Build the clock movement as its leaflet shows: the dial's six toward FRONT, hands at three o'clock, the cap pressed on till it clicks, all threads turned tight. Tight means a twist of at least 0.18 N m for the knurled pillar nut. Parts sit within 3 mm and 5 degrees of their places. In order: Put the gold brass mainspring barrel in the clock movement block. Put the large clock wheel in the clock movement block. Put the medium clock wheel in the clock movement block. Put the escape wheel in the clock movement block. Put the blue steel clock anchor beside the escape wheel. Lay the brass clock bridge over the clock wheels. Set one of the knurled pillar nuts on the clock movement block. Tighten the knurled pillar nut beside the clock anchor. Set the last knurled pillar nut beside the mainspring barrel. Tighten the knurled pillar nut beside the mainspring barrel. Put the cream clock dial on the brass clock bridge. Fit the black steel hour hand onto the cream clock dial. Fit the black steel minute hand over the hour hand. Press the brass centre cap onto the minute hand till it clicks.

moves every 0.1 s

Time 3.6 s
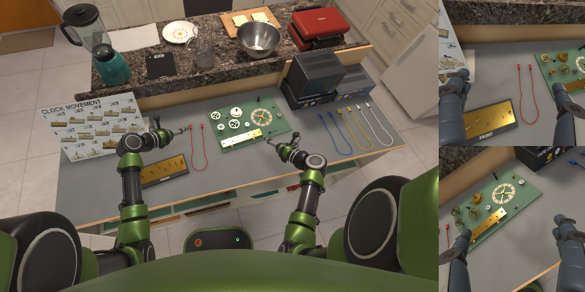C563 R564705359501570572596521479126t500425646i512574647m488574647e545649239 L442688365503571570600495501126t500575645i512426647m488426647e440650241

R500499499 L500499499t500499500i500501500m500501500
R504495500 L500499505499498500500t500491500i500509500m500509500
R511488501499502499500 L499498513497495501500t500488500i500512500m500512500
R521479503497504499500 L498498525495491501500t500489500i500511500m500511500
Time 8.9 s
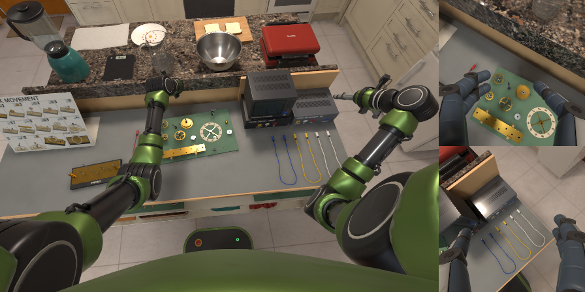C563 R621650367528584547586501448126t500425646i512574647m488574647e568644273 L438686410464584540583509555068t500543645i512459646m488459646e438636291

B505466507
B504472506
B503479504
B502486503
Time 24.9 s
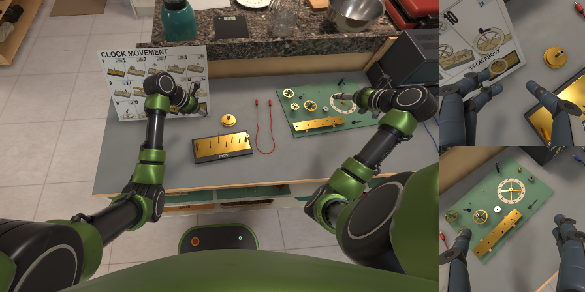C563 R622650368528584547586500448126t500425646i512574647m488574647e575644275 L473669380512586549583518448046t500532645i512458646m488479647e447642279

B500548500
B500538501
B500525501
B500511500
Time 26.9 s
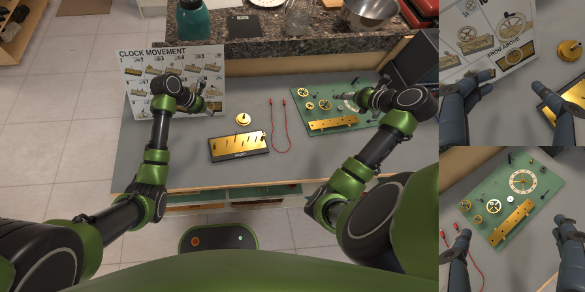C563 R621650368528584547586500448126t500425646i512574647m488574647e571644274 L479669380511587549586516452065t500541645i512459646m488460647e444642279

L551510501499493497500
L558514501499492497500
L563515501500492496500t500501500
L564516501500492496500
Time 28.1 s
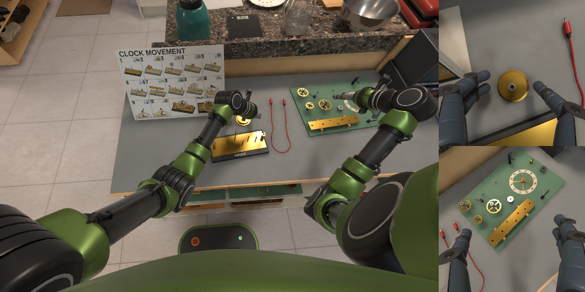C563 R621650368528584547586500448126t500425646i512574647m488574647e571644274 L524688386505587549596509474068t500543645i512458646m488458646e463635287

hold
hold
L499503499
L500507499501499499500
L500512499
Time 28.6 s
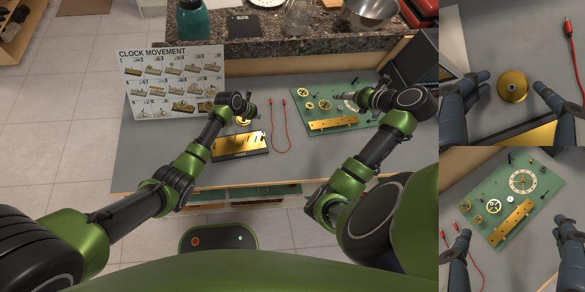C563 R621650368528584547586500448126t500425646i512574647m488574647e571644274 L524690386505587549596508475068t500543645i512458646m488458646e463635287

L500514499
L499512499500500500500
L499508499
L499505499
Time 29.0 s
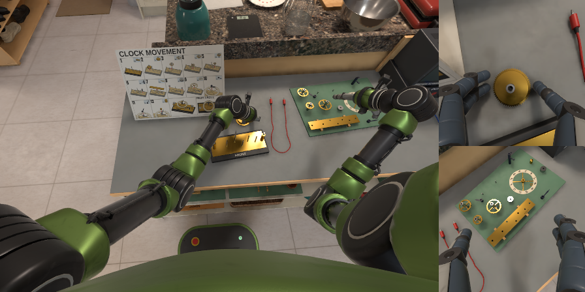C563 R621650368528584547586500448126t500425646i512574647m488574647e571644274 L524694386505587549597508475068t500543645i512458646m488458646e463635287

hold
hold
hold
Lt500489500m500509500
Lm500512501
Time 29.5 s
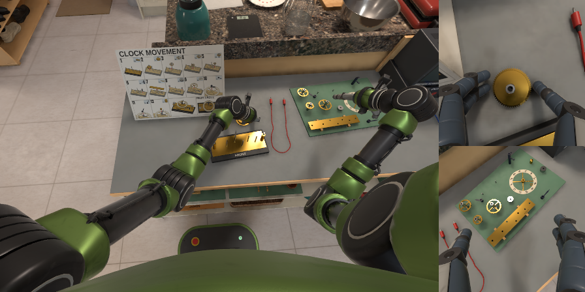C563 R621650368528584547586500448126t500425646i512574647m488574647e571644274 L524695386505587549597508475066t500541646i512458646m488459646e463635287

hold
Lm500511501
Lt500495499m500512500
Lt500493499m500513499
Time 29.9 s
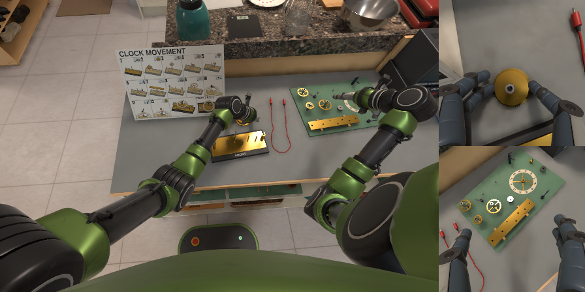C563 R621650368528584547586500448126t500425646i512574647m488574647e571644274 L524695386505587549597508475056t500535646i512458646m488466648e463635287

Lt500490499m500512499
Lt500488499
Lt500487498
Lt500486498
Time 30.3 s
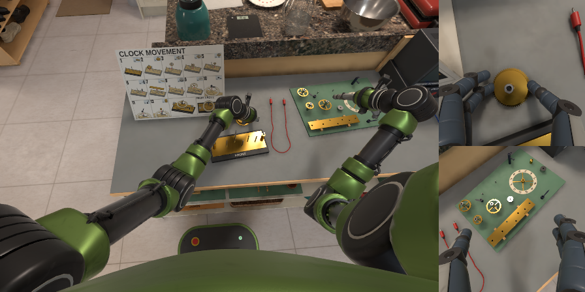C563 R621650368528584547586500448126t500425646i512574647m488574647e571644274 L524695386505587549596508475054t500533646i512458646m488466649e463635287

hold
hold
hold
L499498499
L499496499
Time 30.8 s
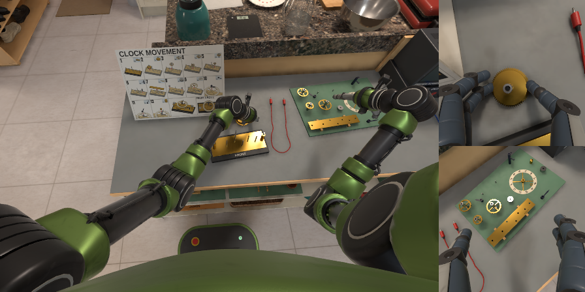C563 R621650368528584547586500448126t500425646i512574647m488574647e571644274 L524695386505587549596508475053t500531646i512458646m488464649e463635287

L499493499
L499490499
L499487499
L499486499
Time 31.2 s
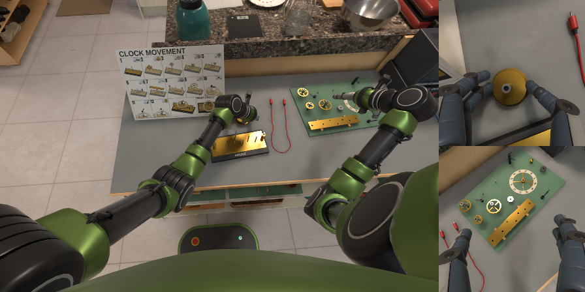C563 R621650367528584547586500448126t500425646i512574647m488574647e571644274 L524693386505587549597508475053t500530646i512458646m488463650e463635286

L500486499
L500487499
L500490499
L499492499
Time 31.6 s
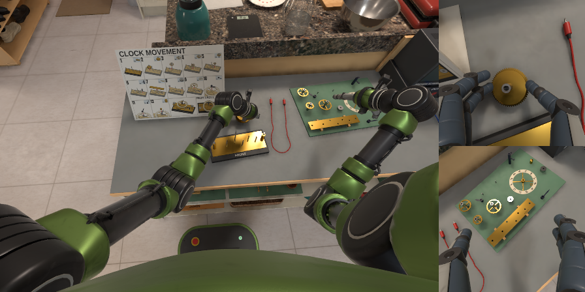C563 R621650367528584547586500448126t500425646i512574647m488574647e571644274 L524689386505587549597508475053t500530646i512458646m488463650e463635286

L499494499
hold
hold
hold
L497492496500503500500
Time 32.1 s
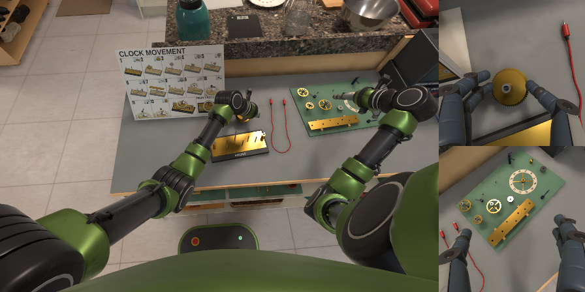C563 R621650367528584547586500448126t500425646i512574647m488574647e571644274 L524688386505587549597508475053t500530646i512458646m488463650e463635286

L494484491500507500500
L488475485500510501500
L483469479500511501500
L477462472500512501500
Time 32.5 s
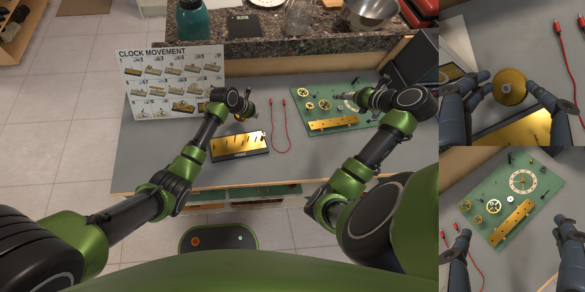C563 R621650367528584547586500448126t500425646i512574647m488574647e571644274 L521681381510587548593509465053t500530646i512458646m488463650e460638283

L473457467500514501500
L472455462500515501500
L471458458500515501500
L474466453500515501500
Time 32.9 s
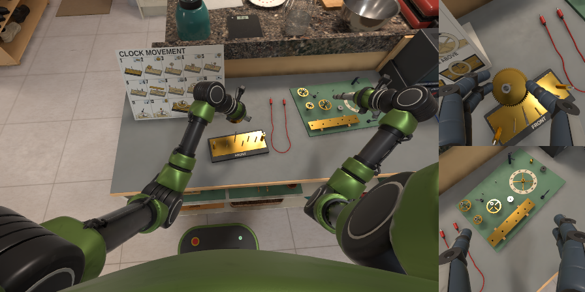C563 R621650368528584547586500448126t500425646i512574647m488574647e571644274 L512666369517587547586510450053t500530646i512458646m488463650e454642276

L477477450500515502500
L483491452500514502500
L488503458500512502500
L493511470500510501500
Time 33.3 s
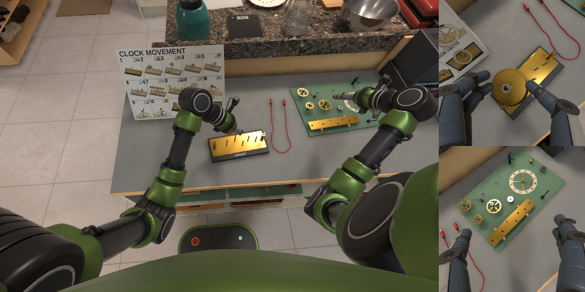C563 R621650368528584547586500448126t500425646i512574647m488574647e571644275 L505661353524587544576512436053t500530646i512458646m488463650e449646267

L497514481500508501500
L498510490500505501500
hold
L499500498500501500500
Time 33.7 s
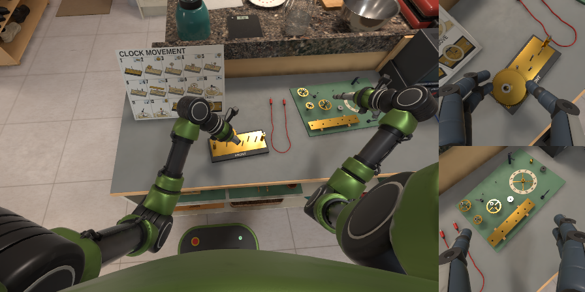C563 R621650368528584547586500448126t500425646i512574647m488574647e571644275 L505665348526587542571513431053t500530646i512458646m488463650e448647263

hold
hold
L499503499
L499507500
L499512500
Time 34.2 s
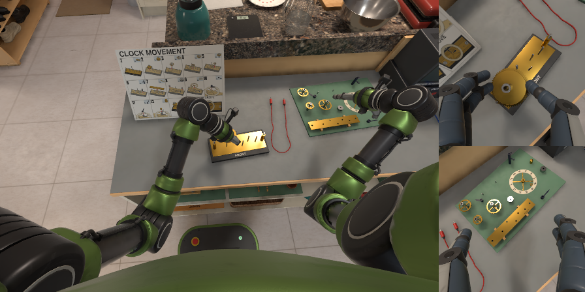C563 R621650368528584547586500448126t500425646i512574647m488574647e571644275 L505666348526587542571512430053t500530646i512458646m488463650e448647263

L499514499501500500500
L499517499
L499518498
L499515499
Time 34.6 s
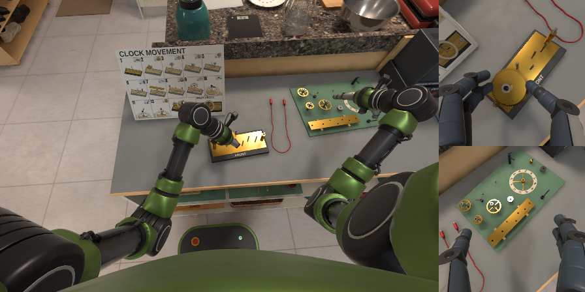C563 R621650368528584547586500448126t500425646i512574647m488574647e571644274 L505672348526587542571513430053t500530646i512458646m488463650e447648261

L499512499
L499509499
L499506499
L499505499
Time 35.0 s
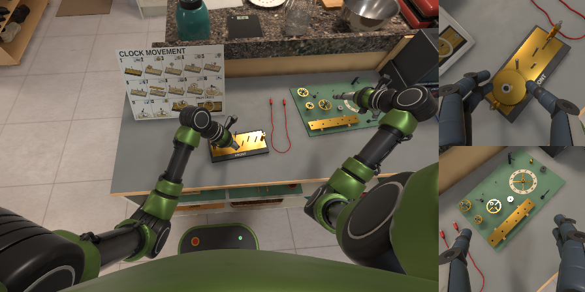C563 R621650368528584547586500448126t500425646i512574647m488574647e571644274 L505676348526587543571513430053t500530646i512458646m488463650e446648260

L499504499
L499503498
hold
L499500499
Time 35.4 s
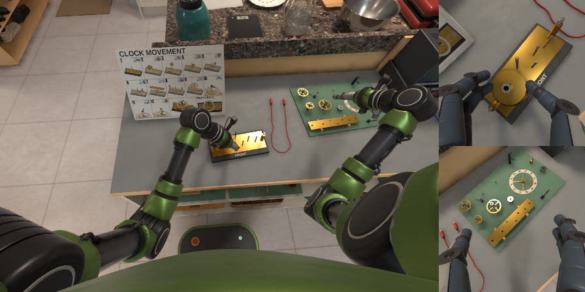C563 R621650368528584547586500448126t500425646i512574647m488574647e571644275 L505678348526587543571513430053t500530646i512458646m488463650e446648259

hold
L499499499
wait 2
L499504499
L499510499
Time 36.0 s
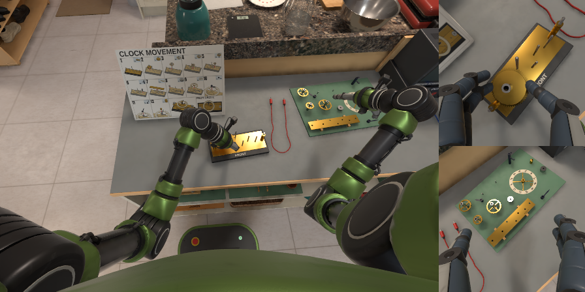C563 R621650368528584547586500448126t500425646i512574647m488574647e571644275 L505678348526587543571513430053t500530646i512458646m488463650e446648259

L499517499
L499521499
L499522499
L499520499
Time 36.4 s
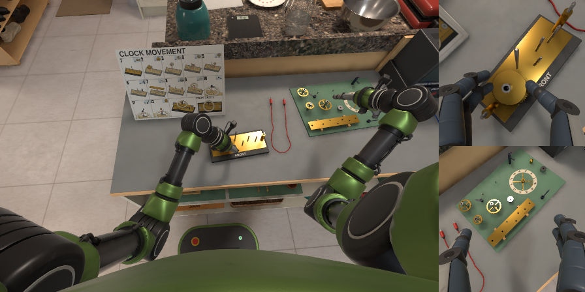C563 R621650368528584547586500448126t500425646i512574647m488574647e571644275 L505686348526587542571513430053t500530646i512458646m488463650e446648258

L499516499
L499512499
hold
hold
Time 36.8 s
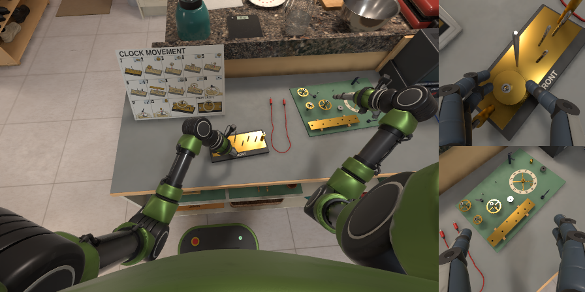C563 R621650368528584547586500448126t500425646i512574647m488574647e571644275 L505691348526587542571513430053t500530646i512458646m488463650e445649257

hold
L500500499t500502500m500512499
Lt500501500m500504500
Li500499500m500499500
Lt500501500i500497500m500497500
Lt500502500i500496500m500496500
Lt500504500i500495500m500495500
Lt500511499i500494500m500494498
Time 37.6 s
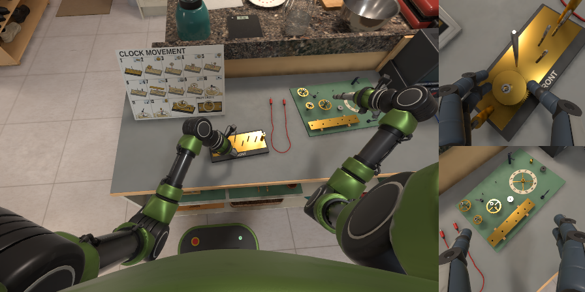C563 R621650368528584547586500448126t500425646i512574647m488574647e571644275 L505691348526587543571513430059t500533646i512455646m488461650e445649257

Lt500509499i500497500m500497497
L499498499t500508499i500501500m500500497
L499492499i500505500
L499483499t500501500i500507500m500501499
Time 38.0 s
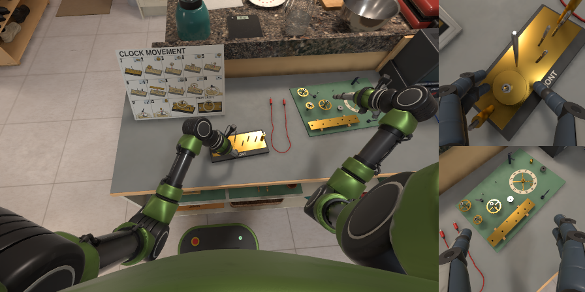C563 R621650368528584547586500448126t500425646i512574647m488574647e571644275 L505690348526587542571513430071t500543645i512453646m488458647e445649257

L499473499t500499500m500501500
L499468499
L499467499
L499471499
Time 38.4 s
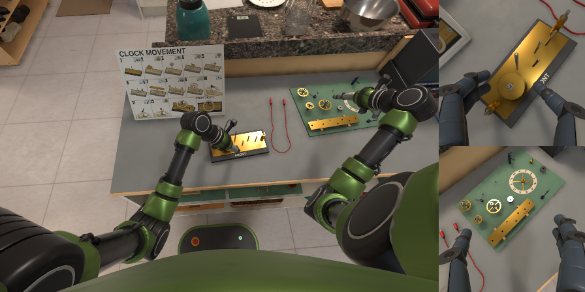C563 R621650368528584547586500448126t500425646i512574647m488574647e571644275 L505680348526587543571513430067t500543645i512458647m488459647e446648259

L499481499
hold
hold
hold
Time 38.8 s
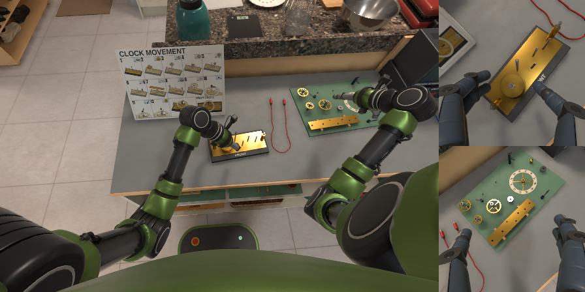C563 R621650368528584547586500448126t500425646i512574647m488574647e571644275 L505675348526587543571513430067t500543645i512459647m488459647e446648260

R499498503499504502500t500504500i500496500m500496500 L496491499501496500500
R499500510497508505500t500512500i500488500m500488500 L490483499501491500500
R498510522495513508500 L476477497501486500500
R497523534493516510500t500511499i500489499m500489499 L461477495501483499500
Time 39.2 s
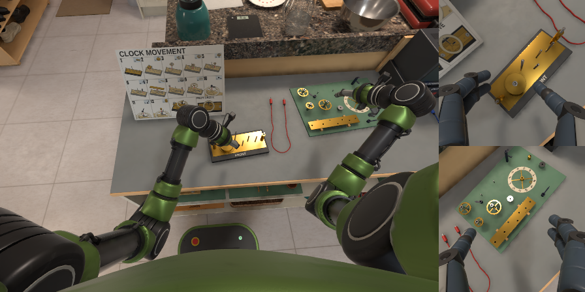C563 R621651371527587542581503441112t500435646i512564647m488564647e572643278 L501671348522586545576514437067t500543645i512459647m488459647e445648258

R496536545491519513500t500511499i500489499m500489499 L446479491501481499500
R496543551490521514500t500511500i500489500m500489500 L437481488500479499500
R496546553488522516500t500512500i500488500m500488500 L432483486500479498500
R497545552486522516500t500513500i500487500m500487500 L430484485500479498500
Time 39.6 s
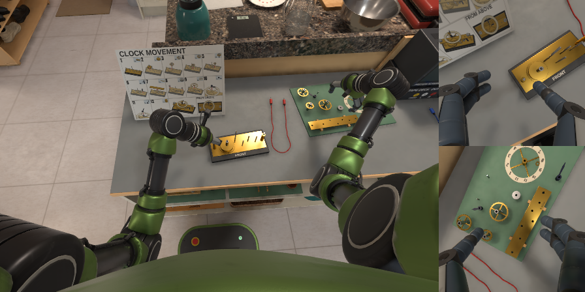C563 R620666388519595524563507423087t500447645i512551647m488551647e576636291 L481664345512586550590512458067t500543645i512459647m488459647e441650248

R497540545485519516500t500512500i500488500m500488500 L429485484500479499500
R498533535486516514500t500512500i500488500m500488500 L428486484500479499500
R498523521489512511500t500512500i500488500m500488500 L428486484500479499500
R499515510493509508500t500512500i500488500m500488500 L428486485500479499500
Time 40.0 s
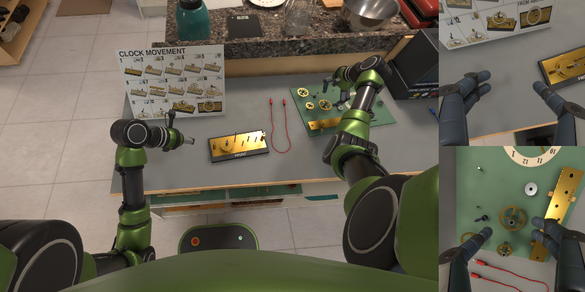C563 R620678401506600505546502411062t500460645i512539647m488539647e582622308 L458659341503586551597510478067t500543645i512459647m488459647e439650238

R499508503496505505500t500512500i500488500m500488500 L428486484500479499500
Rt500512500i500488500m500488500 L428487483500479499500
R499499499500501500500i500492500m500492500 L428489482500479499500
R499499499t500508498i500494499m500494499 L428489482501479499500
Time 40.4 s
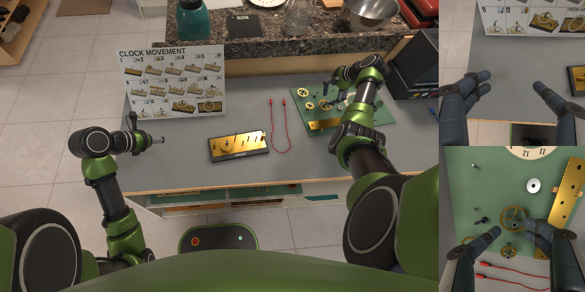C563 R619682402500600500541500409031t500476645i512524647m488524647e584618311 L430654335491586550600507507067t500543645i512459647m488459647e441650236

Rt500503500i500497500m500497500 L428489481501479499500
Rt500506498i500495499m500495499 L428489480502479499500
Rt500515494i500488496m500488496 L429489479502478499500
Rt500501500i500498500m500498500 L429489479502478500500
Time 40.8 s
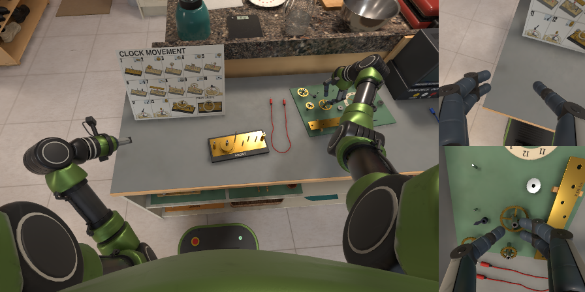C563 R619682402500600500540500408017t500483643i512518645m488518645e584618311 L405650328480585548595504532067t500543645i512459647m488459647e442650238

Rt500508498i500493498m500493498 L429488478502478500500
Rt500492504i500505502m500505502 L429487478502478500500
Ri500503502m500503502 L430487478502478499500
L432488479501478499500
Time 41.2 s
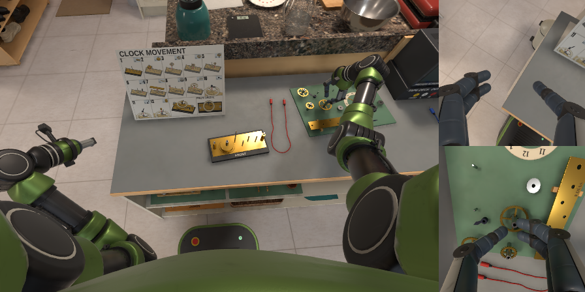C563 R619682402500600500540500409013t500485644i512515645m488515645e584618311 L383646322470584545585502553067t500543645i512459647m488459647e437650244

Rt500497501i500502501m500502501 L438489480501481500500
L447491483501483500500
L458492487501487500500
L470494490501490500500
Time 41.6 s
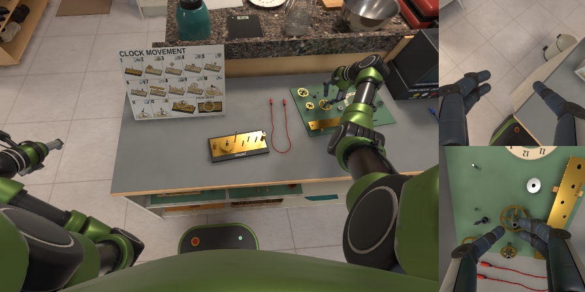C563 R620682402500600500540500409021t500480645i512518647m488518647e584618311 L360643315461584538569500572067t500543645i512459647m488459647e428649248

L482496494
hold
hold
hold
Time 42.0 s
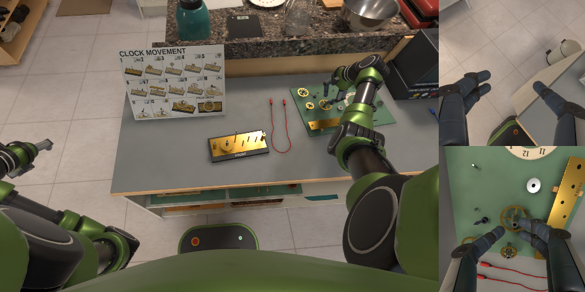C563 R620682402500600500540500409021t500480645i512519647m488519647e584618311 L356642313459584536566500575067t500543645i512459647m488459647e426649249

L500500499
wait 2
L500500499
L501500499
hold
L500500499
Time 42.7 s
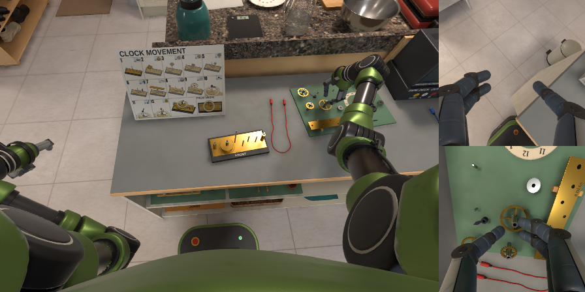C563 R620682402500600500540500409021t500480645i512519647m488519647e584618311 L356642313459584536566500575067t500543645i512459647m488459647e427649249

hold
hold
R500503499
R501507498
R501512498
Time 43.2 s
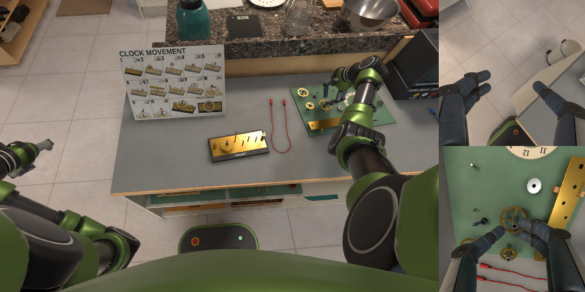C563 R620683402500600500540500409021t500480645i512519647m488519647e584618311 L356642313459584536566500575067t500543645i512459647m488459647e427649249

R501514498
R500512499
R499509499
R499505499
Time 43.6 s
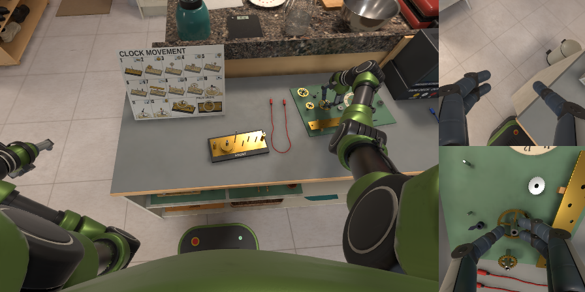C563 R620688402500600500540500408021t500480645i512519647m488519647e585617312 L356642313459584536566500575067t500543645i512459647m488459647e426649249

hold
hold
R500499499
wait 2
Rt500504500i500496500m500496500
Rt500505500i500495500m500495500
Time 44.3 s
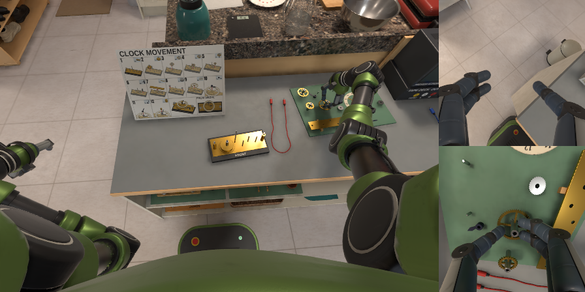C563 R620688402500600500540500409018t500482645i512517647m488517647e585617312 L356642313459584536566500575067t500543645i512459647m488459647e426649249

Rt500505500i500495500m500495500
Rt500505500i500495500m500495500
Rt500505500i500495500m500495500
Rt500505500i500495500m500495500
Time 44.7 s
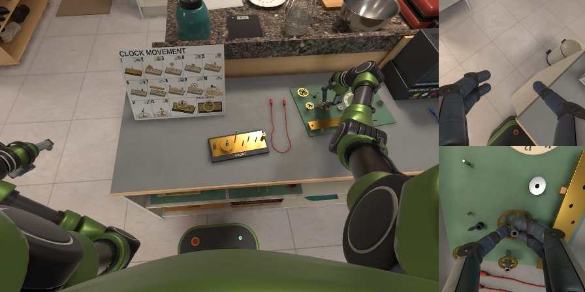C563 R620688402500600500540500409008t500487645i512512647m488512647e585617312 L356642313459584536566500575067t500543645i512459647m488459647e426649249

Rt500505500i500495500m500495500
Rt500505500i500495500m500494500
Rt500501500i500499500m500497500
Rt500503498i500497498m500498498
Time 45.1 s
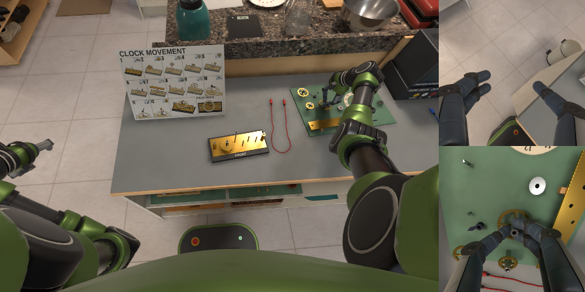C563 R620688402500600500540500408001t500490646i512509648m488508647e585617312 L356642313459584536566500575067t500543645i512459647m488459647e427649249

Rt500505497i500495497m500498498
Rt500506497i500494497m500497498
R500497499i500494498
Rt500503499i500495499m500498500
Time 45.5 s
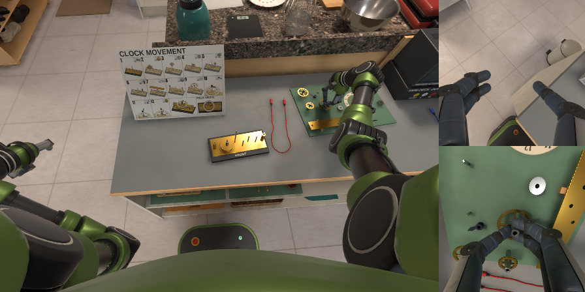C563 R620688402500600500540500409000t500492645i512509647m488507646e585617312 L356642313459584536566500575067t500543645i512459647m488459647e426649249

R500496499
R499495499
R499494499
R499493499
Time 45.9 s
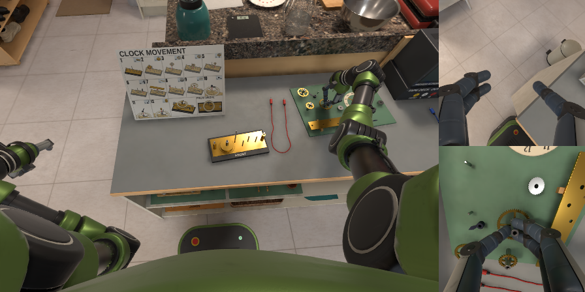C563 R620687402500600500540500409000t500491645i512508647m488507647e585617312 L356642313459584536566500575067t500543645i512459647m488459647e426649249

R500492499
R500490499
R499489498t500505499i500495498
R499486499m500498499
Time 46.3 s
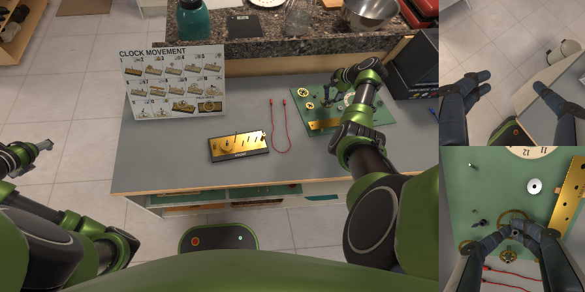C563 R620684402500600500540500408000t500491645i512508647m488507647e585618311 L356642313459584536566500575067t500543645i512459647m488459647e426649249

R499485499t500505498m500497499
R500487499
R500491498
hold
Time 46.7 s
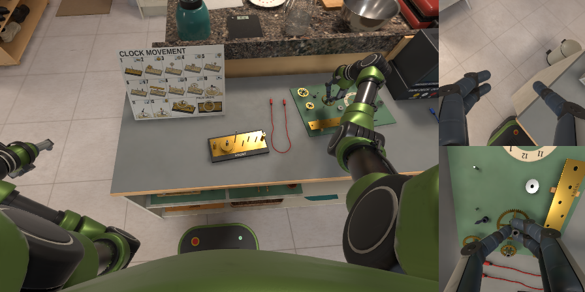C563 R620680402500600500540500408000t500492645i512508647m488507647e584618311 L356642313459584536566500575067t500543645i512459647m488459647e426649249

hold
hold
R497493498503498498500
R492488496507495496500
R480482489511493494500
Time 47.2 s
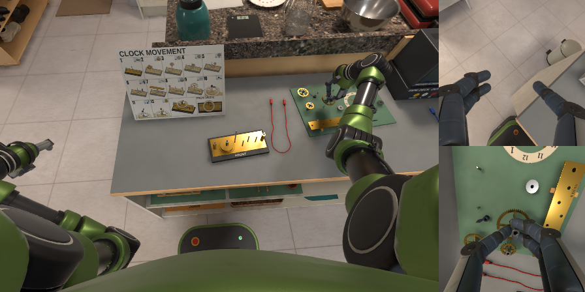C563 R619678402502600504543502410000t500492645i512508647m488507647e583621308 L356642313459584536566500575067t500543645i512459647m488459647e426649248

R467480481514491492500i500496498
R453478474515490492500t500503499
R443479470515490491500t500504499
R438481468513490492500i500495498
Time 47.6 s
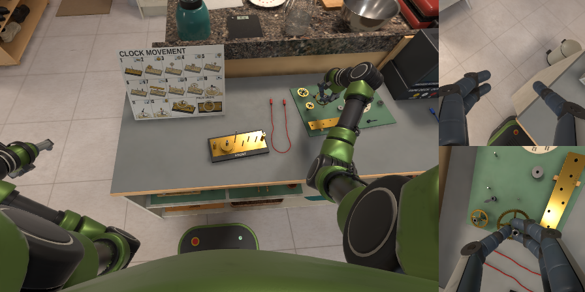C563 R605671395511597522553513416000t500492645i512509647m488507647e571637292 L356642313459584536566500575067t500543645i512459647m488459647e426649249

R435484468511489493500t500505498
R435486469509489494500
R434488469507489495500
R434489470504490496500
